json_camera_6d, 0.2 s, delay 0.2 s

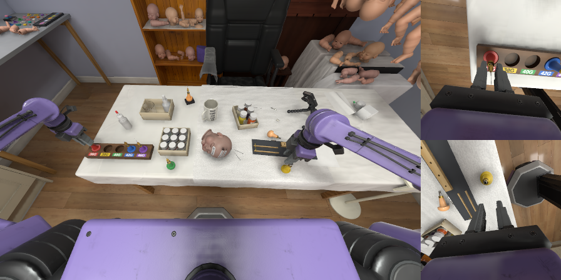R 313 69 560, -1 53 85, -21 83 -52, 26. L -578 10 658, 0 53 85, 99 9 -6, 20. Base. Head 0 58. Camera 651, 0 -53 -85
{"right": {"position": [0.313, 0.069, 0.560], "rotation": [0.977, 0.184, -0.103, -0.211, 0.830, -0.516], "gripper": 0.026}, "left": {"position": [-0.578, 0.010, 0.658], "rotation": [0.108, -0.842, 0.528, 0.994, 0.090, -0.060], "gripper": 0.020}, "base": [0.000, 0.000, 0.000], "head": [-0.001, 1.013]}

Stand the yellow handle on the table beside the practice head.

{"right": {"position": [0.356, 0.085, 0.580], "rotation": [1.000, 0.006, 0.000, -0.005, 0.848, -0.530], "gripper": 0.026}, "left": {"position": [-0.579, 0.010, 0.658], "rotation": [0.108, -0.842, 0.528, 0.994, 0.091, -0.060], "gripper": 0.020}, "base": [0.000, 0.000, 0.000], "head": [-0.002, 1.011]}
